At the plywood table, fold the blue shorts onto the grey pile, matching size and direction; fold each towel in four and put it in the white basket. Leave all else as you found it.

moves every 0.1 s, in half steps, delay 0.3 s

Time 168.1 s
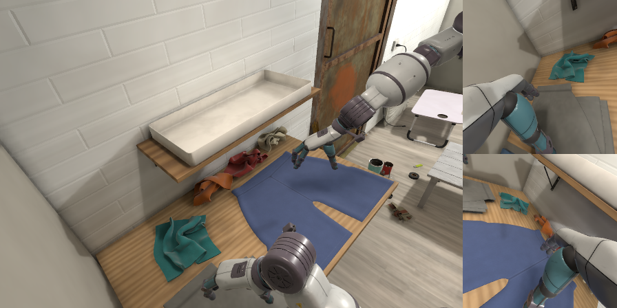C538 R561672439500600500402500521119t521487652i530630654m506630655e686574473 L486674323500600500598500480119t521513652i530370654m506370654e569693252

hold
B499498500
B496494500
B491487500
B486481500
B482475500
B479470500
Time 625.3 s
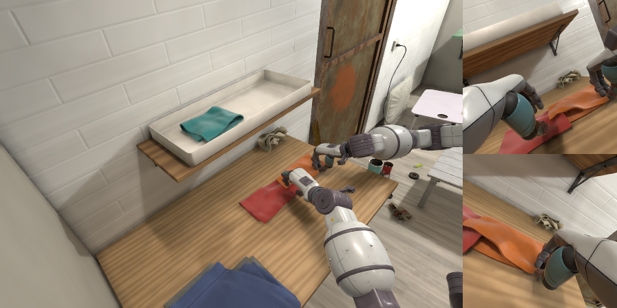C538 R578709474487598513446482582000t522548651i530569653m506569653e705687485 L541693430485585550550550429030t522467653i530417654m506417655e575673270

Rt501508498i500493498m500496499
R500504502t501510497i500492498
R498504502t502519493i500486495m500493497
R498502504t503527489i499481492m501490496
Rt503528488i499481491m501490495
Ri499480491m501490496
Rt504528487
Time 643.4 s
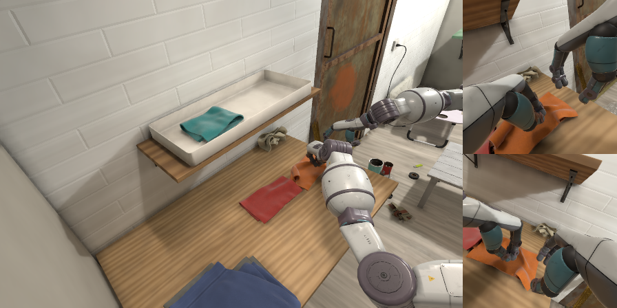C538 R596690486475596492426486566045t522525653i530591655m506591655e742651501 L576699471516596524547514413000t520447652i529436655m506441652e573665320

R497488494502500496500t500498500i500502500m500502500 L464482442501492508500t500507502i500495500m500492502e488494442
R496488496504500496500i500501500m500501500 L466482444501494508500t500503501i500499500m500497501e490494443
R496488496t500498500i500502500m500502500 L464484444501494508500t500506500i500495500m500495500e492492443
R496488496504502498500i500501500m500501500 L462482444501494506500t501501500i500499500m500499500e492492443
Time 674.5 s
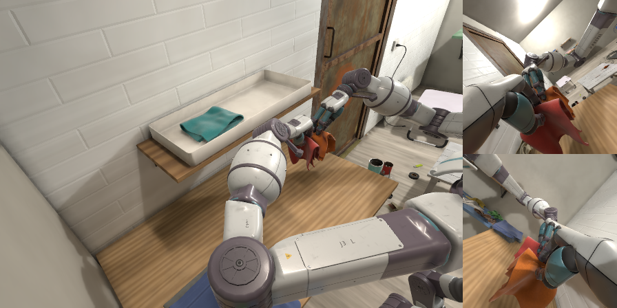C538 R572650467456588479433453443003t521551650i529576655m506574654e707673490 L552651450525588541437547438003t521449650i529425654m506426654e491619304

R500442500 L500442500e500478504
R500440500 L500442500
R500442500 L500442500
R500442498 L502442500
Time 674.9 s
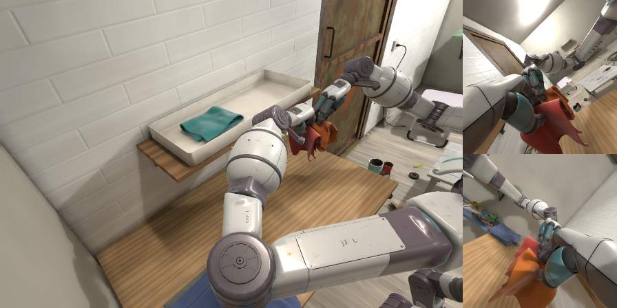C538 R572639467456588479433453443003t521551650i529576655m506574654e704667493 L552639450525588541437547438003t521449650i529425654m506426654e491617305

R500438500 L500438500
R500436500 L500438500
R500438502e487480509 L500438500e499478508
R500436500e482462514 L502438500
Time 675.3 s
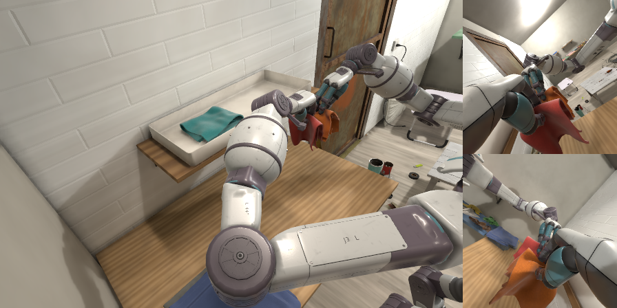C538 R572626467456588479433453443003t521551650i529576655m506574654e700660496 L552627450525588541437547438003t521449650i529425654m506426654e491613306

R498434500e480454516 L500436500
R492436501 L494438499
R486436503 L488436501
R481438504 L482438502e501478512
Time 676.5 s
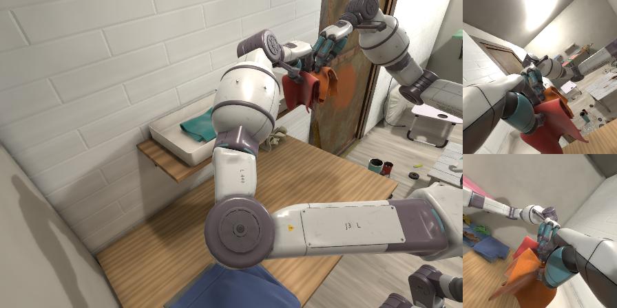C538 R564587469457588479433453443003t521551650i529576655m506574654e681634502 L545588451525588541437547438003t521449650i529425654m506426654e491601315

R439478510e449472491 L439476510
R441478508 L441478510
R443478508 L445476508
R443482508 L445480508e501492514
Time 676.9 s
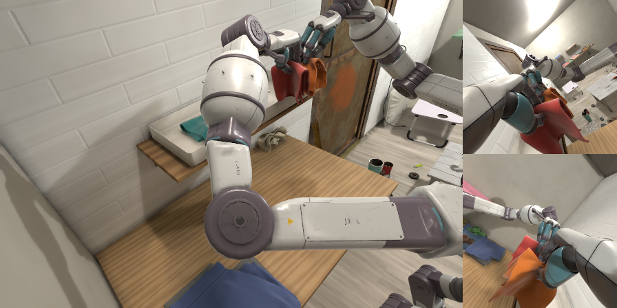C538 R554580470457588479433453443003t521551650i529576655m506574654e671626501 L535580452525588541437547438003t521449650i529425654m506426654e490599318

R443490510 L443486508e501492510
R441498508 L443494508e501494508
R441504508 L441504510
R441508508 L443506510
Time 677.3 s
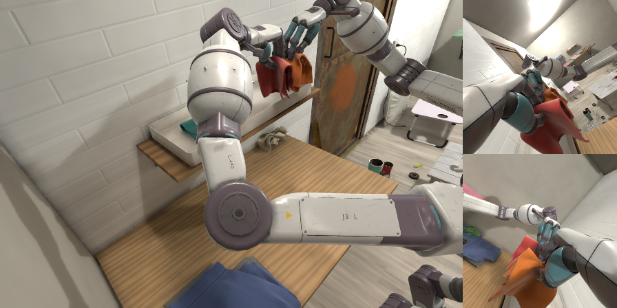C538 R541576472457588479433453443003t521551650i529576655m506574654e661620499 L523576454525588541437547438003t521449650i529425654m506426654e490598322

R443506508 L445506510
R445506508 L445506508
R447506509 L445506506
R447506507 L447506509
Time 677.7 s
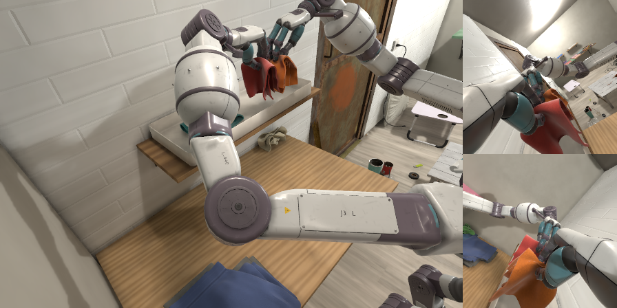C538 R529577474457588479433453443003t521551650i529576655m506574654e651617495 L511576456525588541437547438003t521449650i529425654m506426654e490597324

R447506507e466478482 L449508509
R449506509e468476483 L449508509
R451508507e466484480 L451506507
R455520505 L453510507
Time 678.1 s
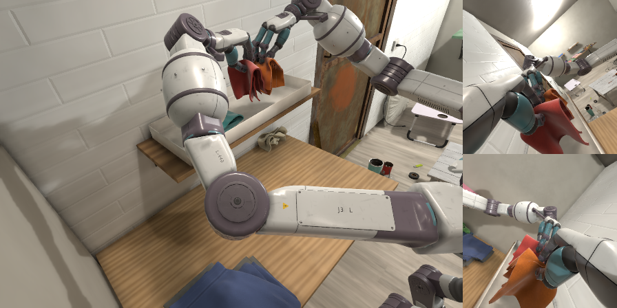C538 R518578475457588479433453443003t521551650i529576655m506574654e642614491 L500578458525588541437547438003t521449650i529425654m506426654e490598328

R461528504 L455514507
R465536506 L455522507
R465536506 L457524508
R465536506 L459526508e501500512
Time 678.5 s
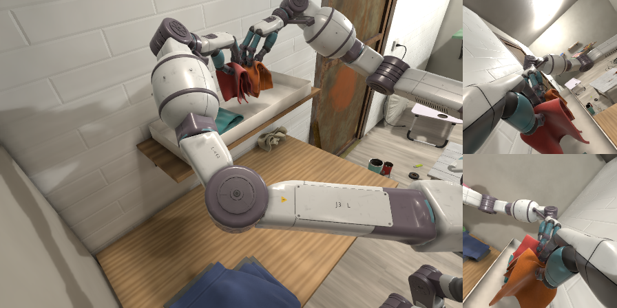C538 R508581477457588479433453443003t521551650i529576655m506574654e635611487 L490580459525588541437547438003t521449650i529425654m506426654e490598332

R467532505 L463524506
R480520502 L476514503
hold
hold
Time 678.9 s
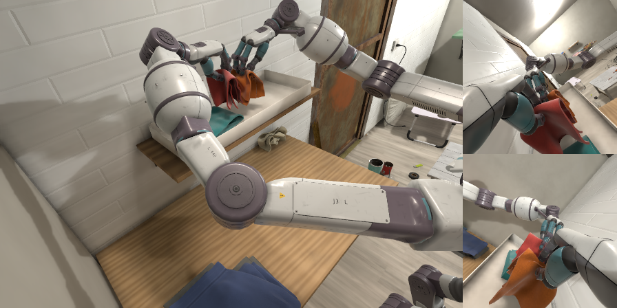C538 R500588478457587479433453443003t521551650i529576655m506574654e631613484 L481585461525588541437547438003t521449650i529425654m506426654e490599335

hold
hold
hold
hold
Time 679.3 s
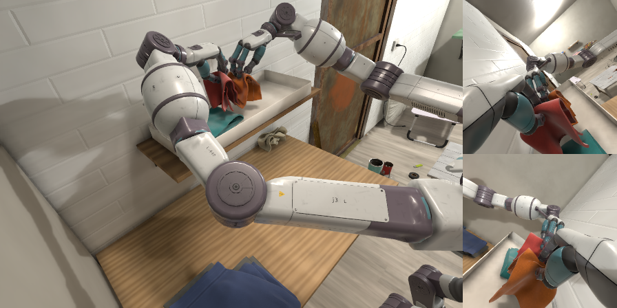C538 R499590478456587479433453443003t521551650i529576655m506574654e629614483 L479586461525588541437547438003t521449650i529425654m506426654e490599337

hold
hold
hold
hold
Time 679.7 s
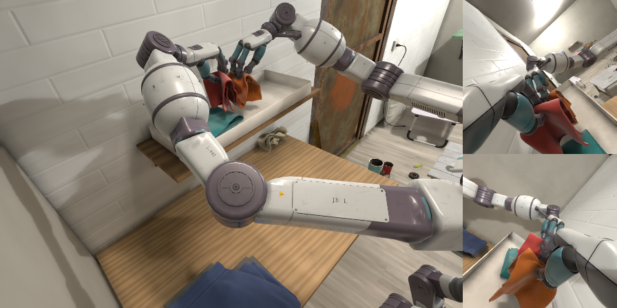C538 R499590478456587479433453443003t521551650i529576655m506574654e629614483 L478586461525588541437547438003t521449650i529425654m506426654e490599336

hold
hold
hold
hold
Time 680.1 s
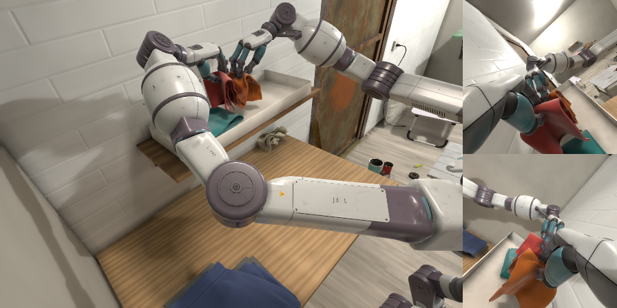C538 R499590478456587479433453443003t521551650i529576655m506574654e629614483 L479586461525588541437547438003t521449650i529425654m506426654e490599336

hold
hold
hold
R502508502 L504506502502500500500
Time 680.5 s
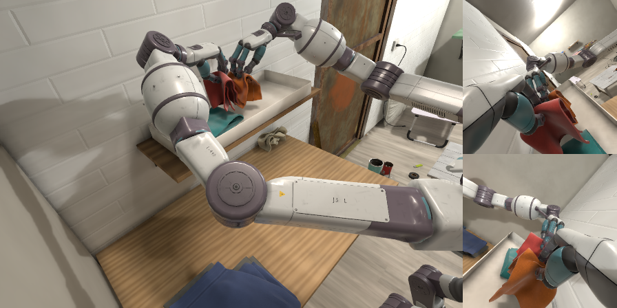C538 R499590478456587479433453443003t521551650i529576655m506574654e629614483 L479586461525588541437547438003t521449650i529425654m506426654e490599336

R506516505 L507510507
R507520507 L509514509
R507520507 L509514509
R507520507 L509516509
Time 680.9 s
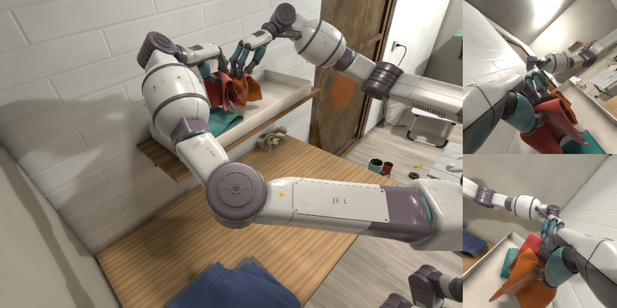C538 R499591478456587479433453443003t521551650i529576655m506574654e629614483 L479587461525588541437547438003t521449650i529425654m506426654e490599336

R508520505 L509514509
R508520505 L511510509
R509522507500500498500 L513506511
R513518511 L515506514
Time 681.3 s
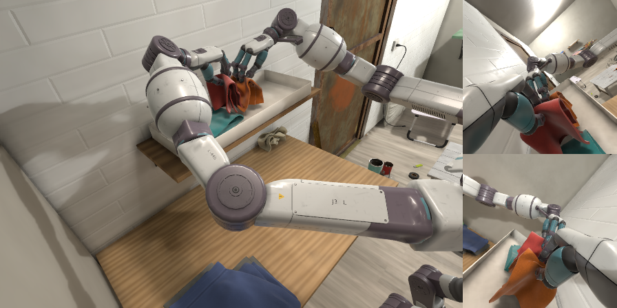C538 R501595480456587479433453443003t521551650i529576655m506574654e631618484 L481590463525588541437547438003t521449650i529425654m506426654e490601336

R515514514 L517506514
R516512516 L517506514
R516512516 L516504516
R518510516e519504512 L516504516e500496504
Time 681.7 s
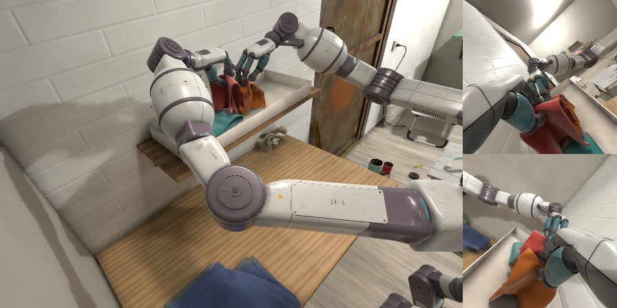C538 R503599482457588480432454443003t521551650i529576655m506574654e633621485 L484591466525588541437547438003t521449650i529425654m506426654e490602337

R520508518 L516504516
R522506520 L516504516
R520508518 L518504516
R518508518 L518504516
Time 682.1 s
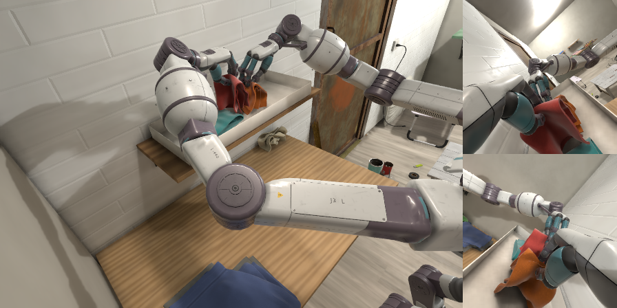C538 R506602485457588480432454443003t521551650i529576655m506574654e636623487 L487592469525588541437547438003t521449650i529425654m506426654e490602338

R518506518 L516504516
R520508520500500498500 L516504516
R520510518502500496500 L518504516
R518512516505500494500 L518504516
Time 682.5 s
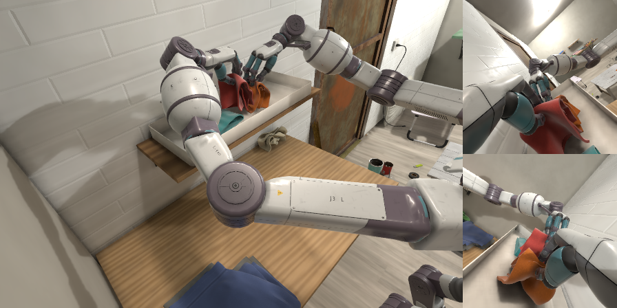C538 R511603489457588480432453443003t521551650i529576655m506574654e640625489 L491593472525588541437547438003t521449650i529425654m506426654e490602340

R516510516505500494500 L516504516
R516510516503500494500 L514504516e501496508
R516510516503500494500 L514504516e501496506
R516510516505500494500 L516502516e501498508
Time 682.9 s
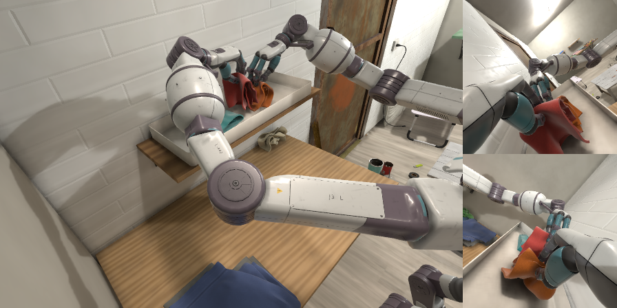C538 R515605493459589482431457442003t521551650i529575655m506574654e643625491 L494594476525588541437547438003t521449650i529425654m506426654e490603342

R516512516505500494500 L517504514e501500508
R515512514505500494500 L517504514
R513514511505500494500 L515504514
R513510511507500495500 L513504513
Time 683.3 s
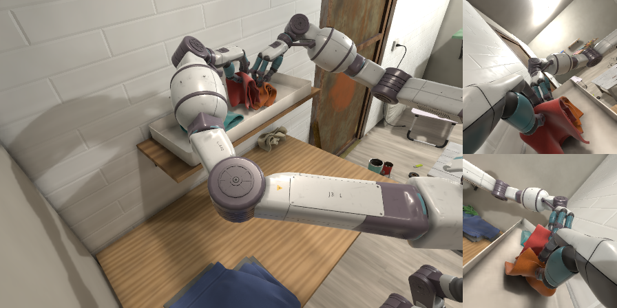C538 R518608496463591484429461441003t521551650i529575655m506574654e645624492 L498595479525588541437547438003t521449650i529425654m506426654e491602343

R513512511507500495500 L513504511
R511512511505500492500 L513504511
R511514511505500492500 L513504513
R511514509505500494500 L513504513
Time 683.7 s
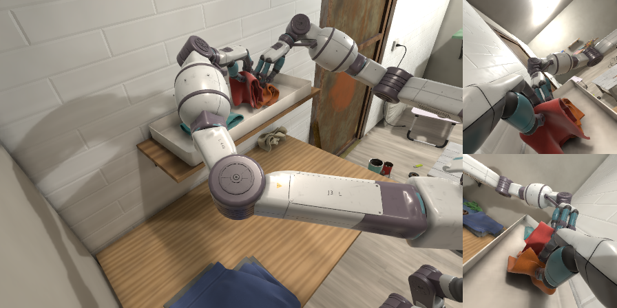C538 R521610499466593488428466440003t521551650i529575655m506573654e647624493 L500596482525588541437547438003t521449650i529425654m506426654e491603345

R511514509505500494500 L513504511
L509502507
R502500502
Rt504526489
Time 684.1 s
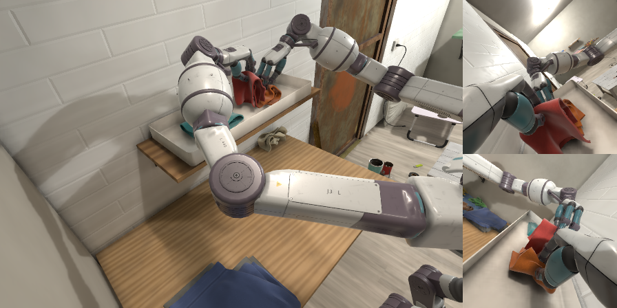C538 R524614501470595491427471439003t521550651i529575655m506573653e648623493 L503597484525588542437547438003t521449650i529425654m506426654e491603347

hold
hold
Ri500477491
hold
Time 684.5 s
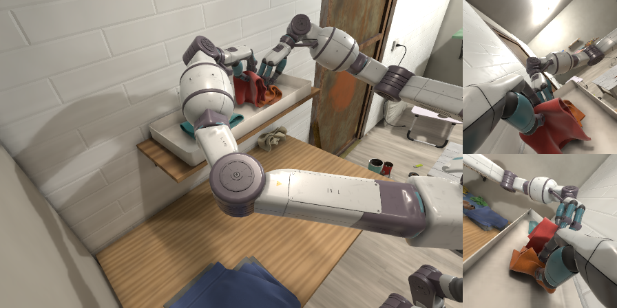C538 R524614502471595491426472438003t521550651i529575655m506573653e648623494 L504597485525588542437547438003t521449650i529425654m506426654e491603347

Rm501490496
hold
R502502500502500498500i501476491 L502500500
R506504505504500496500 L506500505
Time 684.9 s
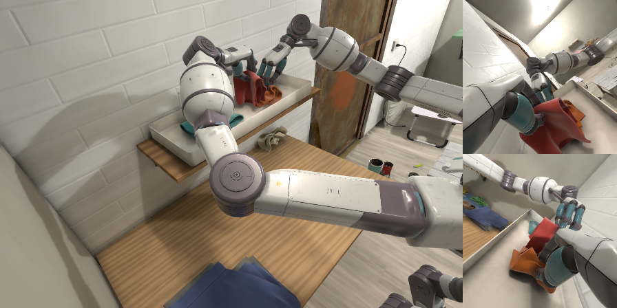C538 R524614502472595491426472438003t521551651i528575655m506573653e648623494 L504597485525588542437547438003t521449650i529425654m506426654e491603347

R507504509507500493500 L509500509
R509506511509500491500t503527488 L511502511
R509506509509498489500 L511502511e500494504
R509506509509498489500 L511504511
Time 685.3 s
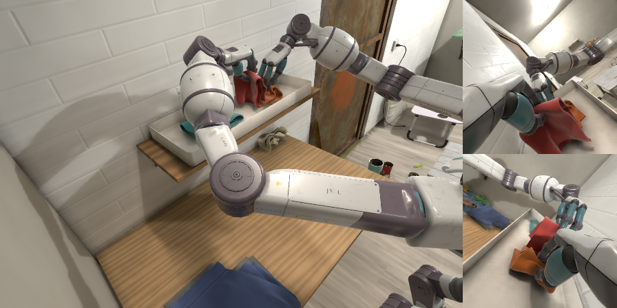C538 R525614502473596493426475438003t522550651i531574655m506573654e648623494 L505597485525588542437547438003t521449650i529425654m506426654e491603348

R505504507507500491500t503527488i498478491 L511502509
R504508502505500494500t501517494i498484494m500494498
Rt500501500i499495498m499500500
R498500500t499489502i499504500m499506501
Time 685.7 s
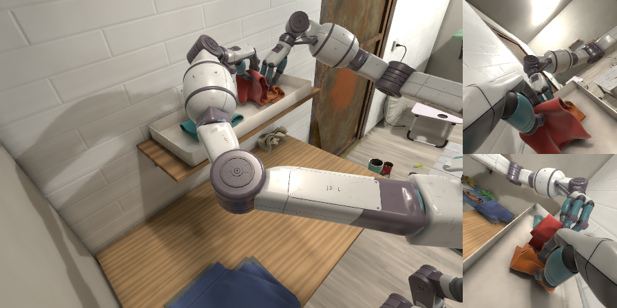C538 R527616505480598499425484436003t523550651i531574655m506572654e648618493 L507598488525588542437547438003t521449650i529425654m506426654e491602349

Rt499488501
R498500498t500489501i499504500m500506501
Rt500493500m500502500
Rt500499500i500501500
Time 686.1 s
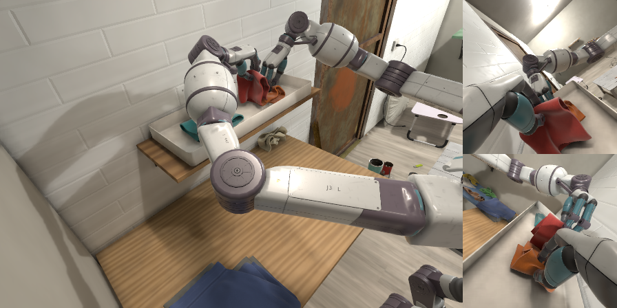C538 R527616505482598500425486436012t521543653i530576655m505576654e647618493 L508598488525588542437547438003t521449650i529425654m506426654e491603349

Rt500500499i501502500m500501500
R500498502t500497500i501505500m500505500
R502496502t500499500i500503500m500503500
R502494500t500496501i500505500m500505500
R502494500t500494500i500506500m500506500
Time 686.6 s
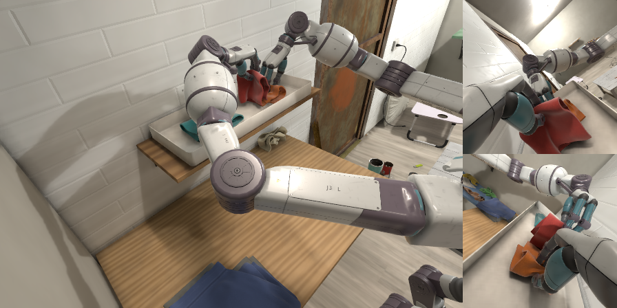C538 R527616505482598500425486436023t521536653i530579655m505579655e647618493 L507598488525588542437547438003t521449650i529425654m506426654e491603349

R502494502t500493500i500507500m500507500
R504494504
R502496502i500502500
hold
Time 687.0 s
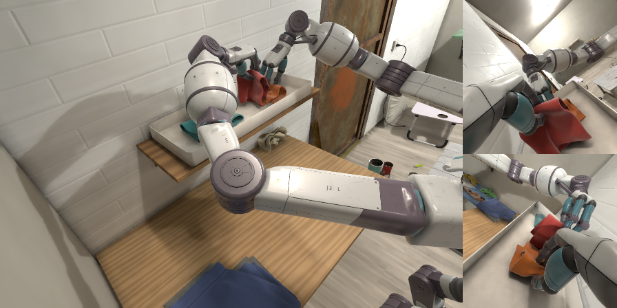C538 R528615505482598500425486436036t521530653i530586655m505586655e647617493 L507598488525588542437547438003t521449650i529425654m506426654e491603349

hold
hold
R507498507 L500498500
R515494514
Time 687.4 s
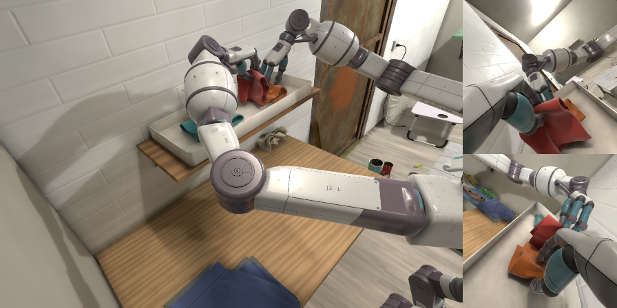C538 R528615505482598500425486436042t521527653i530589655m505590655e647617493 L507598488525588542437547438003t521449650i529425654m506426654e491603349

R515482514e514484505 L502496502
R509472507
R504466504 L502496500
R502468502 L502496500
R506470505500502502500 L504498502
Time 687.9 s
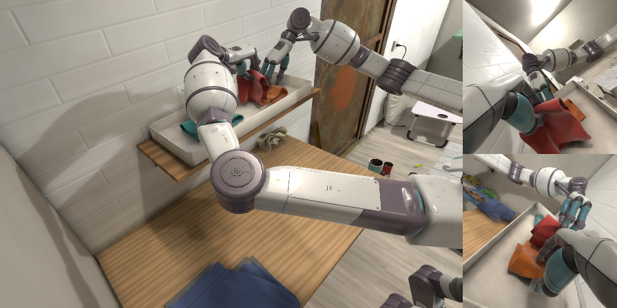C538 R530613507482598500425486436042t521527653i530589655m505590655e649615494 L507597488525587542437547438003t521449650i529425654m506426654e492603350

R511476511 L506500505500500498500
R514478516498500502500 L507498507
R515478514 L507498507
R513478511498500502500 L505498507
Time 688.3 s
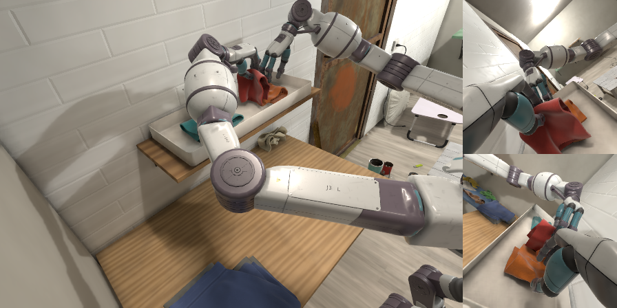C538 R531606508481598500425486436042t521527653i530589655m505590655e648611494 L508597489525587542437547438003t521449650i529425654m506426654e492602350

R513478511 L506500505
R515478514 L506498505502500498500
R515476514500500502500 L508498505
R517478514498500502500 L505500507
